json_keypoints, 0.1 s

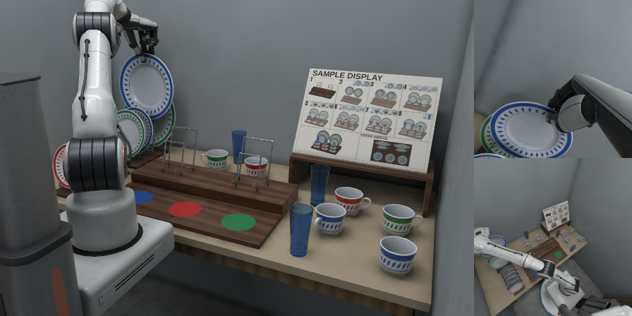R 789 415 1165, 30 -1 -96, 96 0 30, 0, tips 20 59 176, 32 77 177, 8 78 177, -14 61 80, -31 59 72. Base. Camera -561 -622 1367, 85 40 -35, 43 -90 1
{"arm": {"points": [753.8, 416.4, 1279.1, 779.8, 414.8, 1161.6, 798.9, 414.8, 1167.5], "thumb": [20.4, 58.8, 175.8], "index": [32.1, 77.4, 177.3], "middle": [8.1, 77.8, 176.6], "ring": [-14.2, 60.9, 79.8], "little": [-31.1, 59.2, 72.4]}, "base": [0.0, 0.0, 0.000]}

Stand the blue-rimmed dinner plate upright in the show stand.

{"arm": {"points": [745.5, 380.4, 1318.8, 771.3, 376.2, 1201.3, 790.8, 376.2, 1207.3], "thumb": [24.7, 94.2, 158.7], "index": [29.1, 59.6, 169.7], "middle": [7.3, 61.9, 168.1], "ring": [-14.4, 61.3, 79.5], "little": [-30.4, 58.8, 72.9]}, "base": [0.0, -0.1, 0.000]}
